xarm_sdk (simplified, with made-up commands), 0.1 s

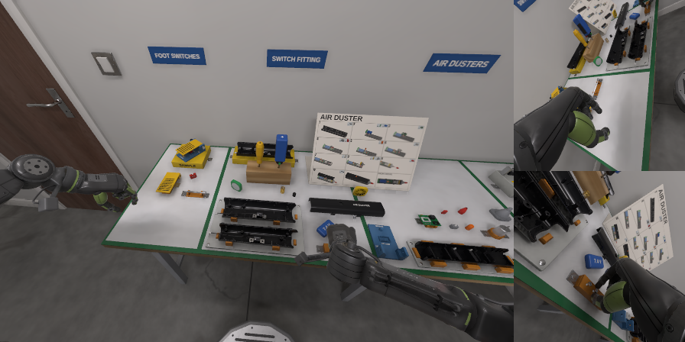R 387 -233 31, 6 -38 -92, 100 -1 7, 2, tips 15 35 124, 16 60 125, 7 44 68, -10 41 61, -21 40 55. L 421 443 141, 0 0 -100, -65 76 0, 18, tips 15 -24 124, 15 -70 125, 6 -43 74, -10 -40 66, -22 -39 60. Base. Camera 103 8 637, 71 5 -70, 7 -100 0
right.set_servo_cartesian([387.1, -233.1, 31.4, 175.6, 22.5, 87.8])
right.set_gripper_position(18)
right.move_thumb(15.1, 34.9, 123.8)
right.move_index(15.7, 59.6, 125.1)
right.move_middle(6.5, 44.2, 68.3)
right.move_ring(-9.6, 41.3, 61.0)
right.move_little(-21.5, 40.2, 54.8)
left.set_servo_cartesian([421.0, 442.5, 140.7, 179.7, -0.1, -139.6])
left.set_gripper_position(159)
left.move_thumb(14.7, -23.9, 123.9)
left.move_index(15.4, -70.3, 125.3)
left.move_middle(6.1, -43.3, 73.7)
left.move_ring(-9.7, -40.0, 66.0)
left.move_little(-21.7, -38.6, 59.6)
base.move(0.0, 0.0, 0.0)

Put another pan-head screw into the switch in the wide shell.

right.set_servo_cartesian([387.1, -232.8, 33.5, 175.5, 22.5, 87.7])
right.set_gripper_position(2)
right.move_thumb(15.7, 37.4, 123.2)
right.move_index(15.9, 57.2, 124.4)
right.move_middle(6.4, 44.0, 68.8)
right.move_ring(-9.7, 41.0, 61.2)
right.move_little(-21.3, 40.2, 54.6)
left.set_servo_cartesian([420.9, 442.5, 140.7, 179.7, -0.1, -139.6])
left.set_gripper_position(161)
left.move_thumb(14.8, -23.4, 124.0)
left.move_middle(6.0, -43.4, 73.9)
left.move_ring(-9.8, -39.9, 65.9)
left.move_little(-21.6, -38.6, 59.7)
base.move(0.0, 0.1, 0.0)
